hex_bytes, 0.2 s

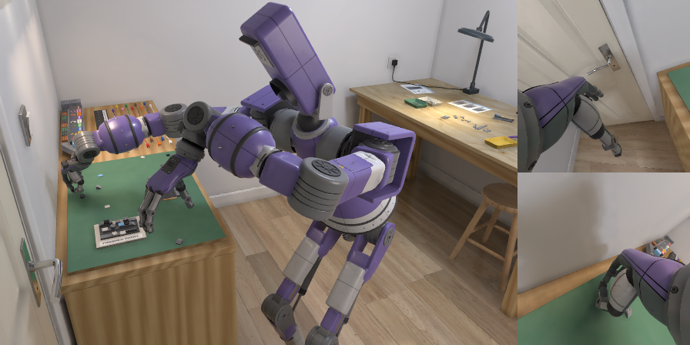R -632 732 1292, 0 100 0, -80 0 61, 4, tips 18 33 106, 18 59 108, 6 44 63, -11 42 56. L -203 516 812, 0 100 0, 73 0 69, 96, tips 15 12 123, 21 -106 124, 4 -106 125, -13 -107 122. Base. Camera 766, 0 46 89, 100 0 0

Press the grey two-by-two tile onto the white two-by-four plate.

6BF6AC804801804641FFF800800800800800800800800800800800800800800800800800800000800800800800800800800800800800800800800800800
